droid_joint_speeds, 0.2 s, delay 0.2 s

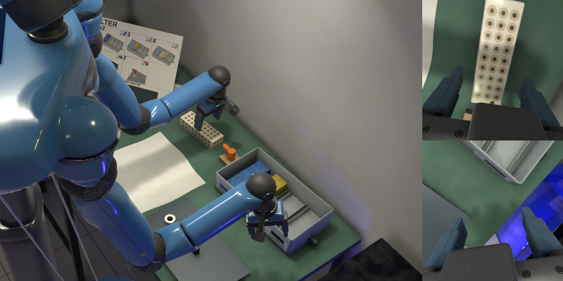R joints -15 13 102 0 -101 -63, 538 -94 161, 24 7 -97, 95 -22 22, 79. L joints 26 17 83 -10 -101 94, 472 453 85, -9 15 -98, 85 53 0, 79. Torso joints 760. Base. Camera 124 -987 1461, 18 69 -70, 98 -19 5

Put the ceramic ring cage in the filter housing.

[0.00, 0.00, 0.00, 0.00, 0.00, 0.00, 0.16, 0.01, -0.02, -0.11, 0.00, 0.13, 0.01, 0.19, 0.000, 0.000, 0.000, 0.00]
